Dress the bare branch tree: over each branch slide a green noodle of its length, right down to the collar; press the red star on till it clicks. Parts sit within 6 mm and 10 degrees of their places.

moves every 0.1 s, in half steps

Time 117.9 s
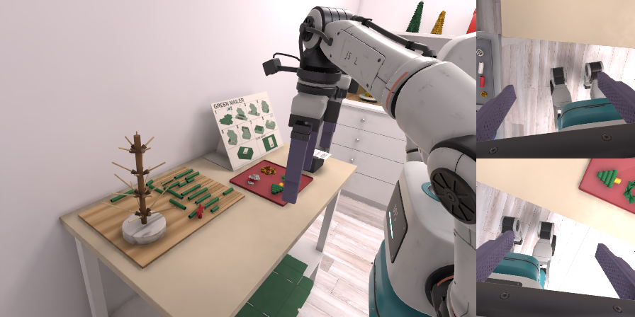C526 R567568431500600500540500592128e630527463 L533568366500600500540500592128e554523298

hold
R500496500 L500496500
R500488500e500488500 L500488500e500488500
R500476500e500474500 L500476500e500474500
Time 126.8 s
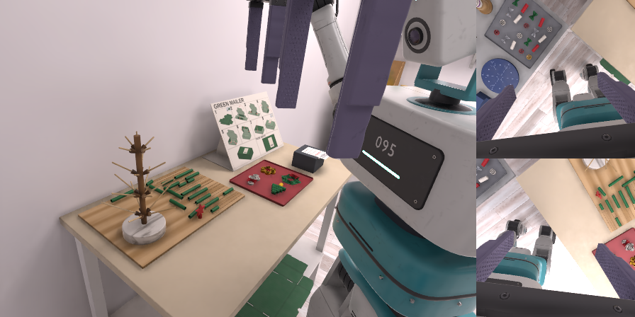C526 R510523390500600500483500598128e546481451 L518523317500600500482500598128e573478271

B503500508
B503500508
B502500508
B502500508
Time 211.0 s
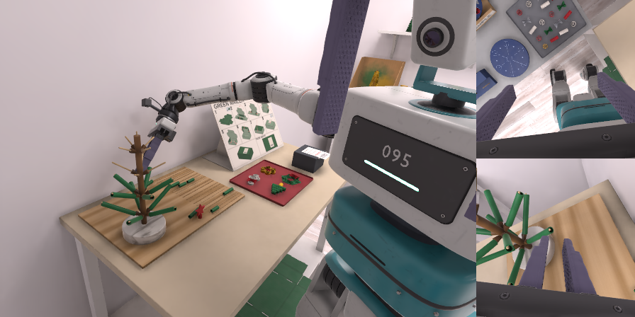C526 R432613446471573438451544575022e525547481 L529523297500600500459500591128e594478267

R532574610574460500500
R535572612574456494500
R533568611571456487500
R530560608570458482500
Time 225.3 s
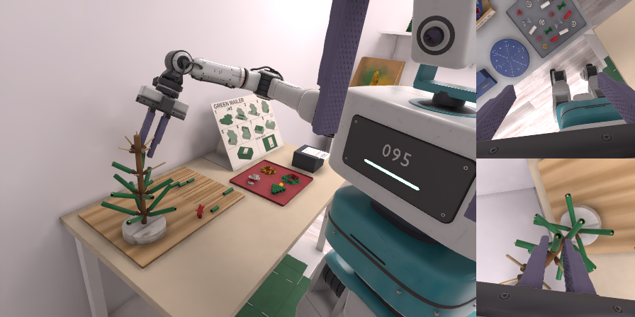C526 R441587425469588465583543536022e527544482 L529523297500600500459500591128e594477267

hold
hold
hold
R502492504500500500496
R506484512501502498500
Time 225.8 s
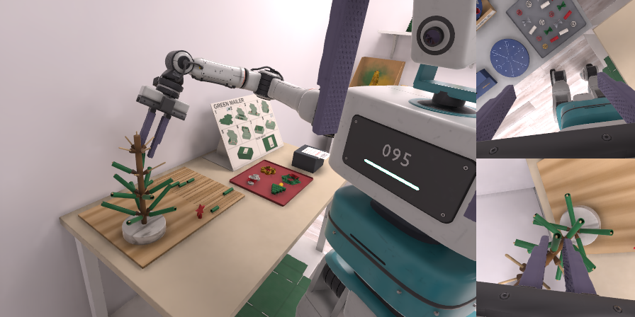C526 R441587426469588465582543536022e528544482 L529523297500600500459500591128e594477267

R515478531507510487500
R523482554512520474500
R520520571518534461500
R517564579525548452500
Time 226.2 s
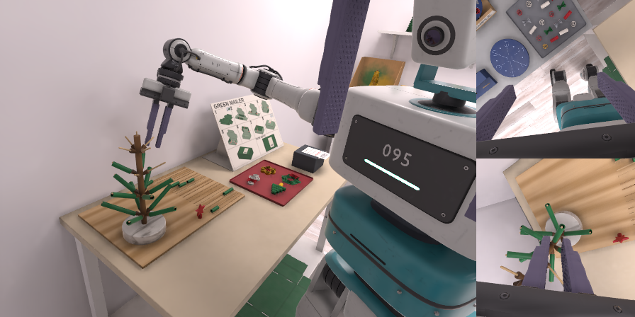C526 R445584434477594473591530529018e524543480 L529522297500600500459500591128e594477267

R512588578531554454500
R508594575535556459500
R505592575536556464500
R505590575540554469500
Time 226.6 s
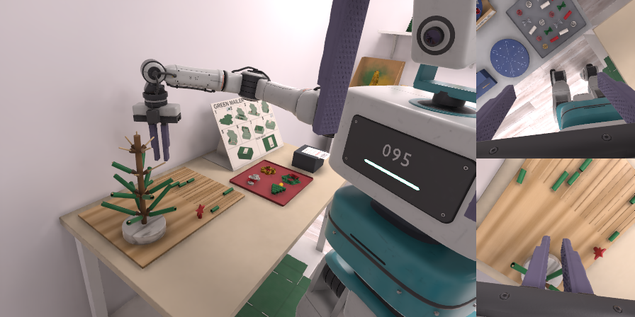C526 R447605453509600502599492486018e513545473 L529522297500600500459500591128e594477267

R504586577543550472500e442512450
R504584577546546474500e435514436
R503580571544538480500e439530431
R504576560538528485500e451540432
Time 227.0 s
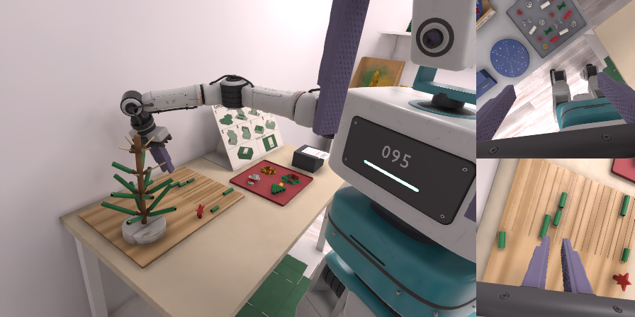C526 R448623469534591525584483449018e500549460 L529523297500600500459500591128e594478267

R503560540524516490500
R500542517512506497500
R498522506
hold
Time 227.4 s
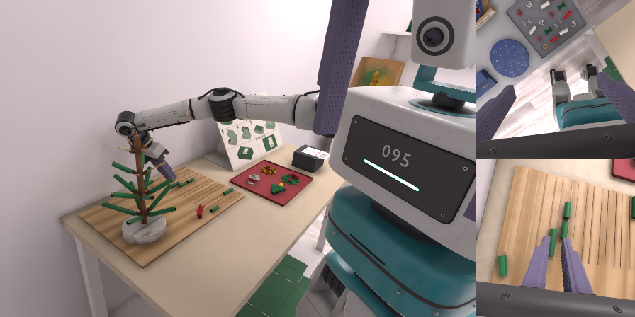C526 R449633474541585532579485440018e494555451 L529523297500600500459500591128e594478267

hold
R500500500
hold
R500502500
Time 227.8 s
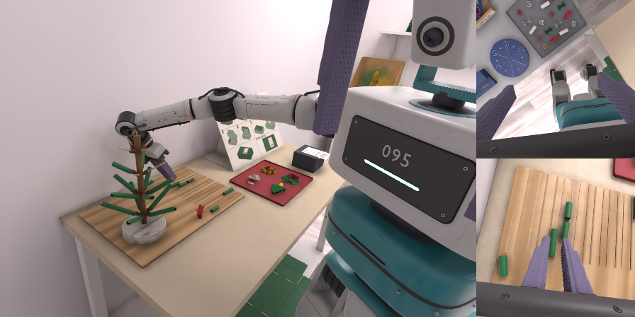C526 R449633475540586533579486441018e494555452 L529523297500600500459500591128e594478267

R500512500
R501524498500502500500
R501530498
R498530499
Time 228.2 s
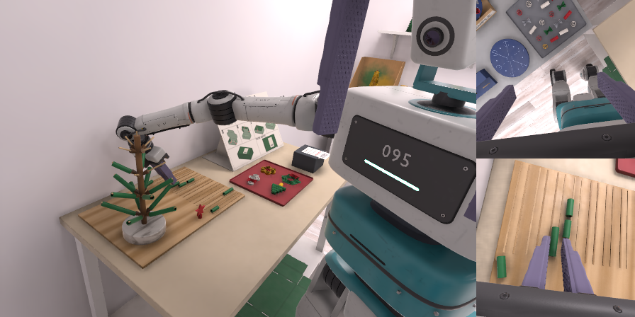C526 R449637475540586533579486440018e494557450 L529523297500600500459500591128e594478267

R498522499
R500512500
hold
hold
